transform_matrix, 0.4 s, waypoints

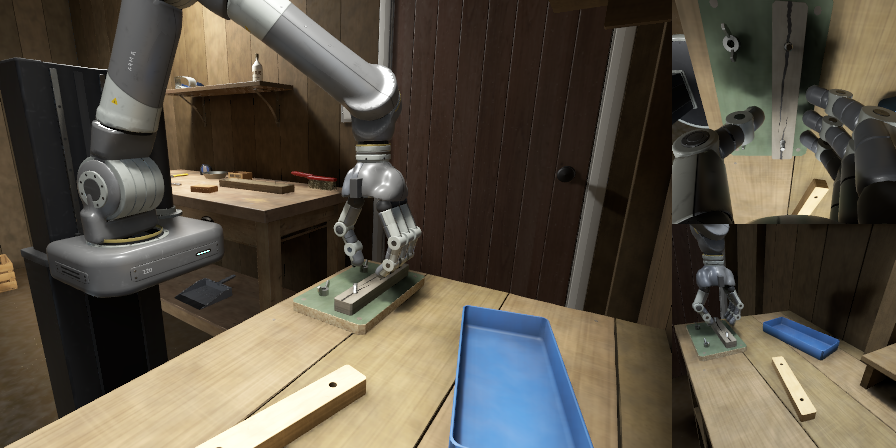R 519 187 82, 4 0 -100, 100 -6 4, 44, tips 0 -35 176, 30 32 178, 0 32 178, -30 32 178. Camera 796 -390 310, -51 82 -25, 85 53 1
matrix: 0.063 0.997 0.041 0.519 0.998 -0.063 -0.004 0.187 -0.002 0.041 -0.999 0.082; gripper: 0.044; thumb: 0.000 -0.035 0.176; index: 0.030 0.032 0.178; middle: 0.000 0.032 0.178; ring: -0.030 0.032 0.178

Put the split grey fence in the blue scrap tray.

matrix: 0.062 0.997 0.047 0.523 0.998 -0.062 -0.002 0.190 0.001 0.047 -0.999 0.047; thumb: 0.000 -0.035 0.175; index: 0.030 0.033 0.178
